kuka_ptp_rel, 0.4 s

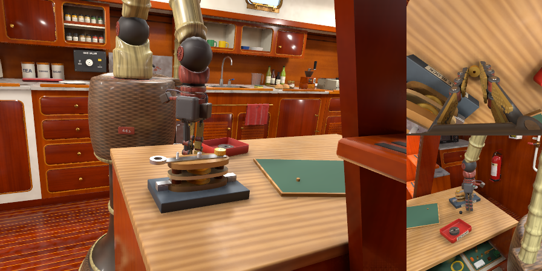R joints -24 29 37 86 0 28 -39, 550 229 28, 0 0 -100, -89 46 0, 24. Torso joints 328. Base. Camera 1246 190 285, -96 10 -25, 9 99 6

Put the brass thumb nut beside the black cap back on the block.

PTP_REL {A1 0.01, A2 -0.78, A3 -0.25, A4 0.36, A5 0.00, A6 0.64, A7 -0.01}
GRIP(14.2)
